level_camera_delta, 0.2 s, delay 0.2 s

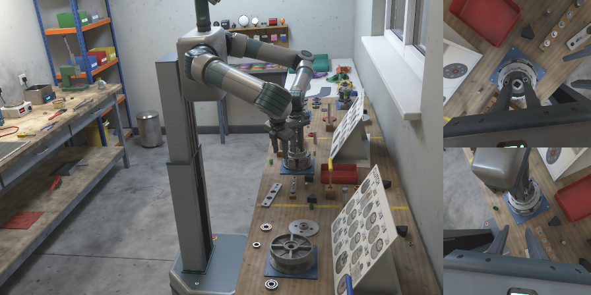R 192 824 1778, 8 92 38, 67 23 -71, 46. L 282 859 1870, 1 100 0, -83 1 -55, 29. Base. Camera 953, -4 40 92, 100 10 0

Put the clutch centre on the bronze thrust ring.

R500500500 L499526500500500500489 B500500500
